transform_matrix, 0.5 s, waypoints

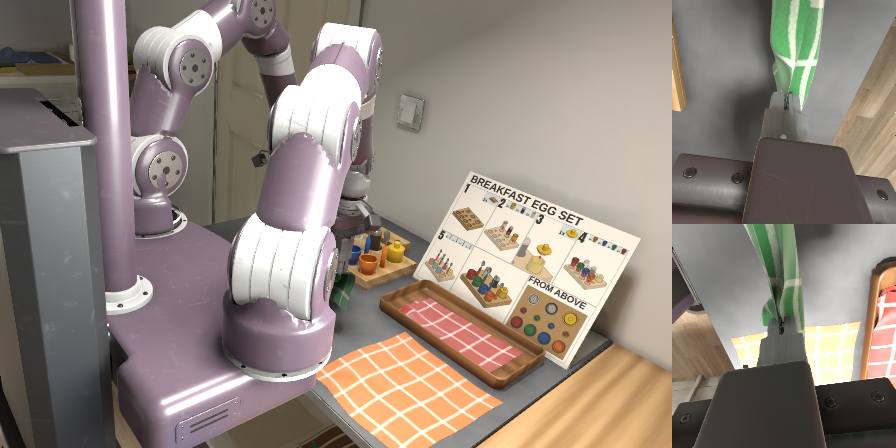R 402 75 950, -1 0 -100, 100 0 -1, 2. L 398 261 952, -1 0 -100, -100 -1 1, 2. Base. Camera -264 -609 1474, 62 66 -42, 76 -64 11
right matrix: -0.003 1.000 -0.011 0.402 1.000 0.003 -0.001 0.075 -0.001 -0.011 -1.000 0.950; gripper: 0.002
left matrix: 0.010 -1.000 -0.010 0.398 -1.000 -0.010 0.002 0.261 -0.003 0.010 -1.000 0.952; gripper: 0.002
base: 0.000 0.000 0.000

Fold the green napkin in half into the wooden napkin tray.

right matrix: -0.003 1.000 -0.014 0.403 1.000 0.003 -0.003 0.075 -0.003 -0.014 -1.000 0.964; gripper: 0.004
left matrix: 0.010 -1.000 -0.013 0.398 -1.000 -0.010 0.003 0.261 -0.004 0.013 -1.000 0.965; gripper: 0.000
